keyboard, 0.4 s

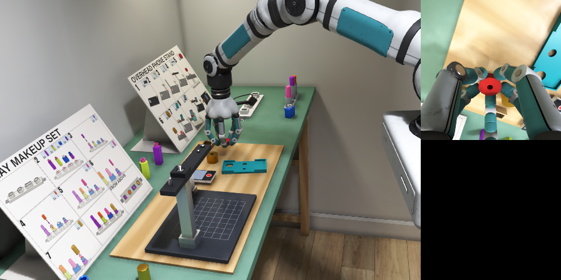R -14 614 1331, 0 100 0, -70 0 -71, 29, tips 0 -22 147, 19 -6 147, 13 17 147, -14 19 147, -23 -7 146. Base. Camera 670, -4 42 91, 100 10 0

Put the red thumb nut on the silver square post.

> a2 r7 s8 q2 x15
